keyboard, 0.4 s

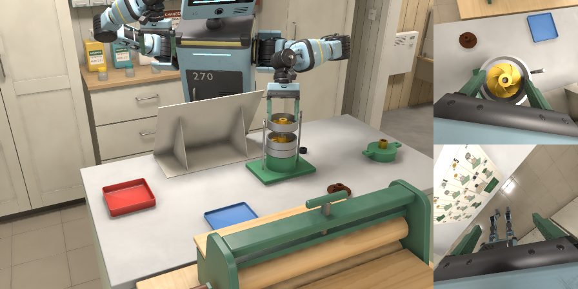R -233 396 1589, 0 100 0, -98 0 18, 110. L 225 580 1355, -3 87 -50, -100 -1 4, 82. Base. Camera 794, -1 45 89, 100 2 0

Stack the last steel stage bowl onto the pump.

L> f10 w1 z9
